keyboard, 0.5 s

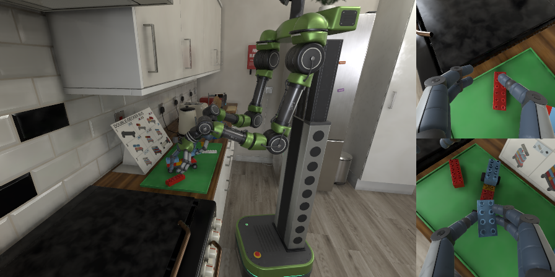R -73 448 1002, -58 77 -26, -57 -16 80, 24, tips 0 -20 145, 12 19 146, -12 22 147. L -147 451 811, -36 78 -52, -72 13 68, 44, tips 0 31 145, 12 -30 147, -12 -30 147. Base. Camera 1460, 0 35 94, 100 0 0

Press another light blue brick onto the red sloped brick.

R> a35 f11 s18 i1 e12 j1 x15 thumb 0 7 -5 index 0 -6 -3 middle 0 -6 -4
